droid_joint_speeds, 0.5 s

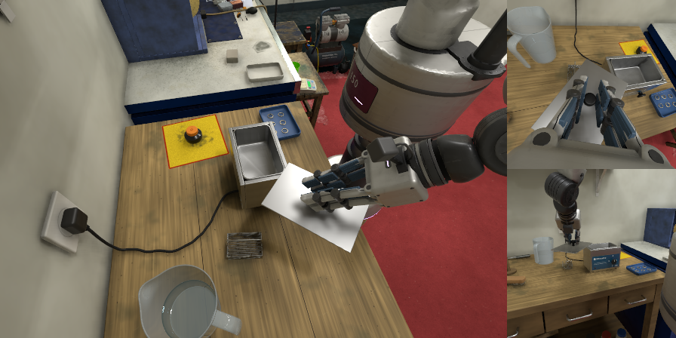R joints -61 46 104 112 -50 139, 429 346 199, 67 -28 -69, -38 -92 0, 22. Torso joints 158. Camera 588 541 595, -12 -56 -82, -98 21 0

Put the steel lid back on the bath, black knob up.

[0.27, 0.06, -0.15, 0.33, -0.23, 0.03, 1.00, 0.000]
